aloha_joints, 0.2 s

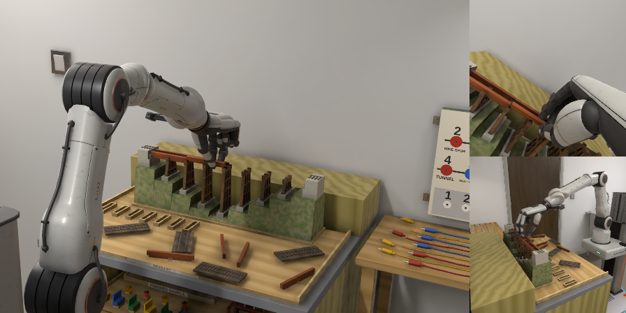R joints -9 14 98 -30 15 27, 788 111 1042, 35 2 -94, 94 2 35, 2, tips 21 55 177, 34 79 178, 8 79 178, -14 60 79, -31 60 72. Torso joints 428. Base. Camera -714 -717 1597, 85 43 -30, 46 -89 3
[-0.154, 0.239, 1.702, -0.528, 0.255, 0.467, 0.02, 0.021, 0.055, 0.177, 0.034, 0.079, 0.178, 0.008, 0.079, 0.178, -0.014, 0.060, 0.079, -0.031, 0.060, 0.072, 0.428, 0.000, 0.000, 0.000]

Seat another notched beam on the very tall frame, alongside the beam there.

[-0.153, 0.244, 1.707, -0.546, 0.243, 0.492, 0.00, 0.023, 0.075, 0.170, 0.032, 0.068, 0.175, 0.008, 0.070, 0.174, -0.014, 0.061, 0.079, -0.031, 0.060, 0.072, 0.428, 0.000, 0.000, 0.000]
